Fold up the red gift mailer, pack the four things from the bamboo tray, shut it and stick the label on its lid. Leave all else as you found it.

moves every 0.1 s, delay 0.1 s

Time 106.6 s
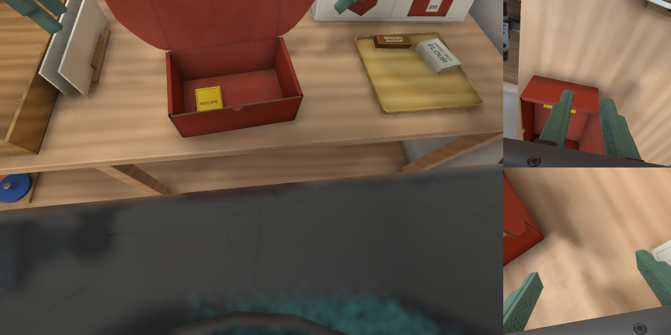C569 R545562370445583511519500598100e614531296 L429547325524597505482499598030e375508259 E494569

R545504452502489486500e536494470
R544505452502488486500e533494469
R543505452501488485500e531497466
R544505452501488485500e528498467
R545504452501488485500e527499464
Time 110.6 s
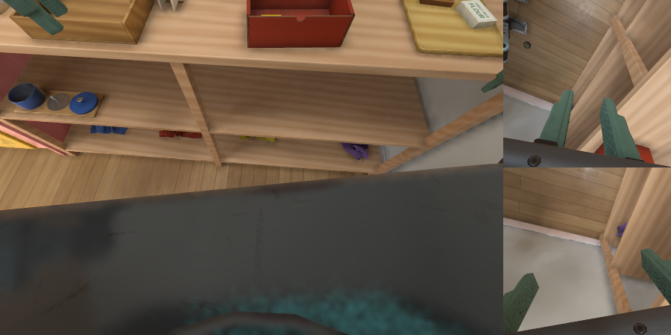C569 R610568300512599506458500591110e648534237 L429547325524597505482499598030e375508259 E494569

R500505500e500503500 L500505500e499512503
R500510500e500506499 L500510500e498522505
R500514500e500510500 L500514500e497526506
R500516500e500513499 L500516500e497527505
R500520500500500500500e500513499 L500521500499500500500e498529505
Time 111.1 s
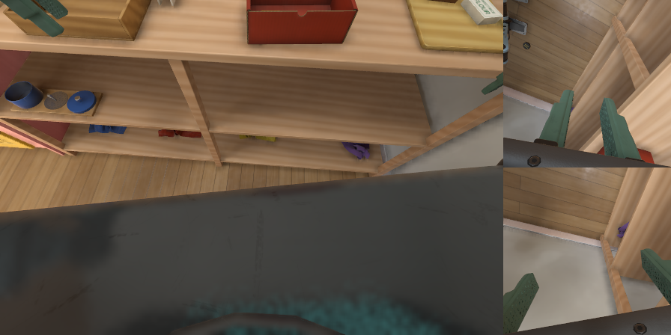C569 R610568299512599506458500591110e648533236 L430548325524597505482499598030e374514261 E494569

R500524500e500514498 L500525500e498531505
R500525500e500516499 L500525500e497532505
R500518500e500515499 L500518500e498526504
R500514500e500511499 L500515501e499520502
R500516500e500512500 L500516500e499520503
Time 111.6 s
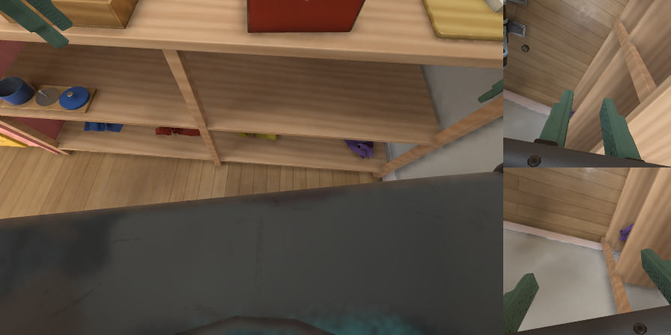C569 R610570297512599505458500591110e648531233 L430550322524597504482500598030e373518260 E494569

R500516500e500513500 L500515500e499521502
R500515501e500512500 L500515500e499521502
R500515500e499511500 L500516500e499520502
R500518500e499512499 L500519500e498522503
R500518500e499514500 L500518500e499523504
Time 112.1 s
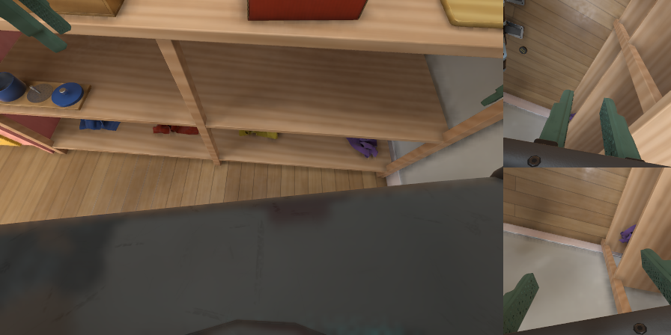C569 R610570294512599505458500591110e649529230 L430550320524597504482500598030e372521260 E494569

R500518500e499514500 L500518500e498524504
R500517500e499512499 L500516501e498521504
R500518500e499513500 L500518501e498521504
R500517500e499512500 L500517500e498521504
R500516501e499511500 L500517500e498521504
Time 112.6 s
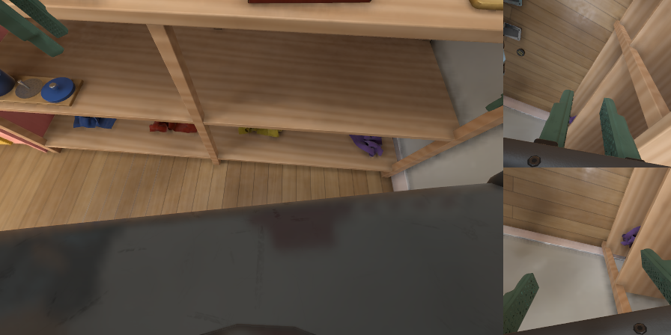C569 R611570292512599505458501591110e649526227 L430550317524597504482500598030e372522259 E494569

R500516500e499512500 L500516500e498520504
R500515500e498511500 L500516500e498520504
R500517500e498513499 L500517500e499523505
R500519500e498514499 L500519500e499526506
R500519501500500500500e498514499 L500519500e499526505
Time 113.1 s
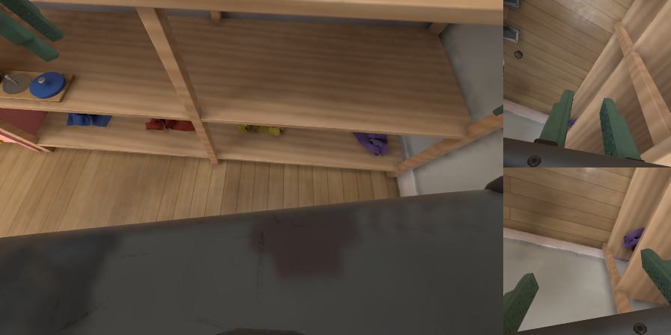C569 R611568288512599505458501591110e648522222 L431548313524597504482500598030e371525257 E494569

R500519500e498513499 L500518500e498525505
R500519500e498513498 L500518500e499525505
R500518500e497511498 L500518500e499524505
R500519500e497511498 L500519500e498525505
R500518500e497511497 L500518500e499525506
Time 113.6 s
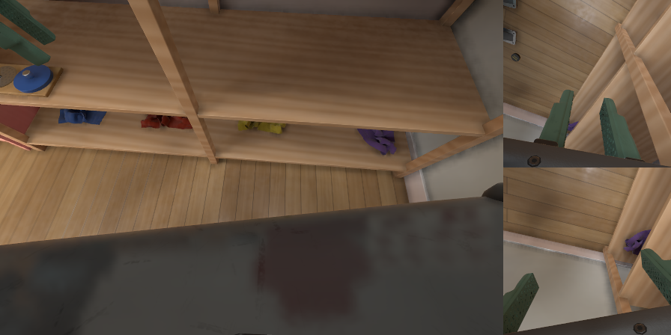C569 R611567284512599505458501591110e647517217 L431546309523597504481500598030e371527256 E494569

R500518500e496511497 L500519500e499525506
R500519500e495511497 L500520500e499527506
R500520500e495511496 L500520500e499528507
R500520500e495511496 L500519499e499528507
R500519499e494510496 L500519499e499528506
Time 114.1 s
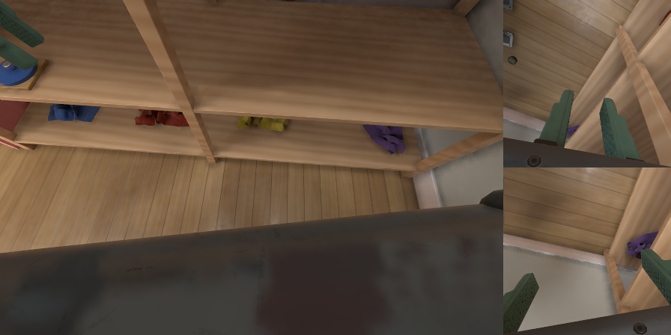C569 R612564280512599505458501591110e646510211 L432544305523597504481500598030e371526254 E494569

R500519500e494509495 L500519499e499528507
R500518500e493508495 L500518500e500527507
R500515499e493508495 L500515500e501525508
R500511499501500500500e494504495 L501510499e501520506
R500507500e495498497 L501507499e501515504
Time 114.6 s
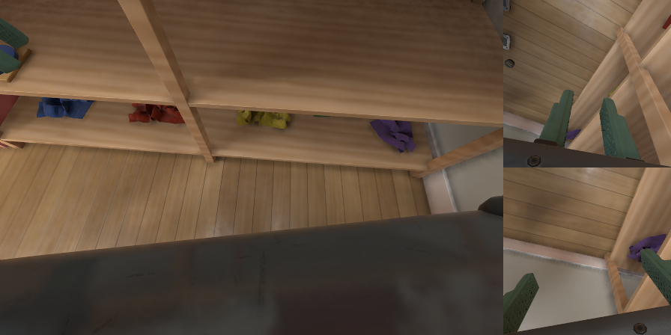C569 R613561275512599505458501591110e643502205 L432541300524597504481500598030e371528254 E494569

Re496494499 L500504499501500500500e501509502
L500502500
hold
hold
R500501500
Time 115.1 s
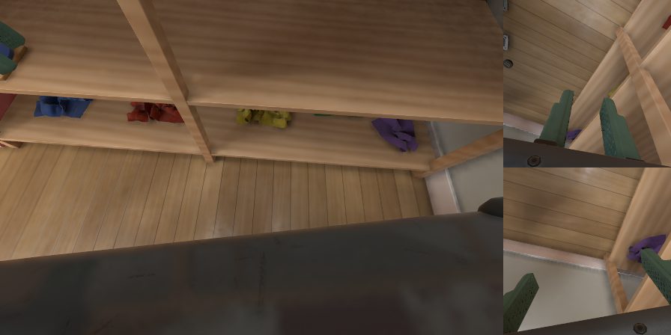C569 R613561274512599506458500591110e641499203 L432540299524597505481499598030e371530254 E494569

R501504501500500500470
R506523506499502503500
R512545513497506506500
R514558515496507508500
R512559513497507508500
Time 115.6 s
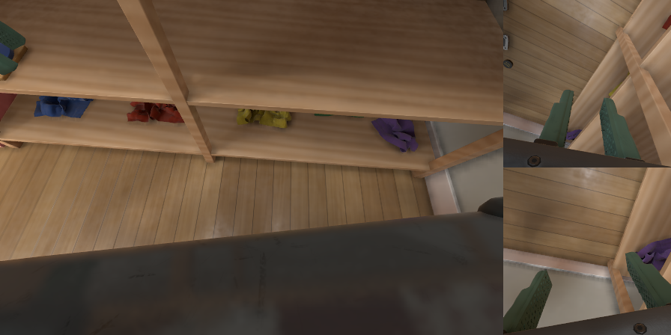C569 R617577279505600501464500593080e644502209 L432540300524597505481499598030e371530254 E494569

R505560504498506505500
R499561495
R494561488501502500500e505517516
R491561485e505521517
R489560484500501499500e506525519
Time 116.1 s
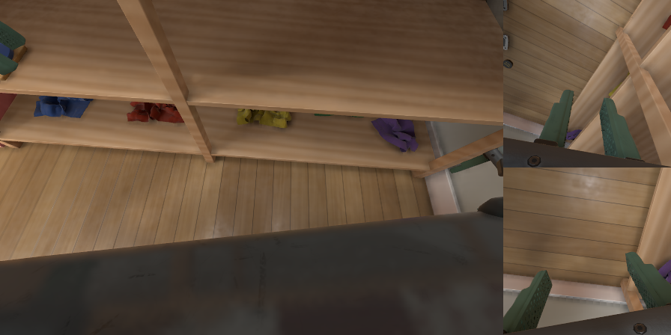C569 R616609276500600500471500596080e647512219 L432540300524597505481499598030e372530254 E494569

R488558482500501499500
R482553477500500500500
R475548472500499501500
R470543468500498502500
R467541466500497502500
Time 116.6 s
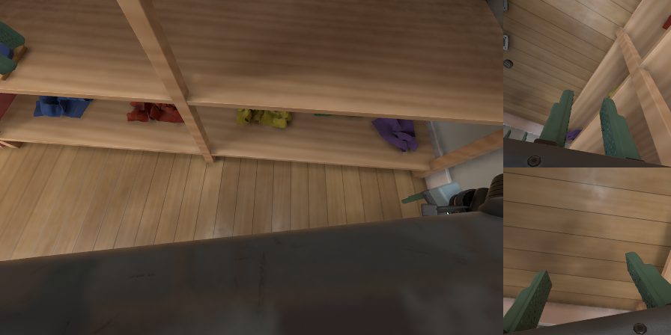C569 R604637262498600499470500595080e649527229 L432540299524597505481499598030e372530254 E494569

R466541466499497502500
R466540466499497502500
R465540465500497502500
R465540465500497502500
R463537465
